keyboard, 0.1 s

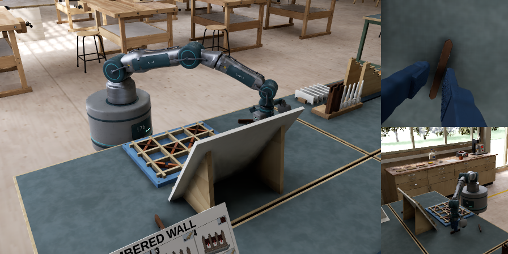R 344 802 1382, 1 100 1, 84 -2 54, 24. Base. Camera 825, 0 47 88, 100 0 0

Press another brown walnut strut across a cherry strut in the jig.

> a1 f2 s1
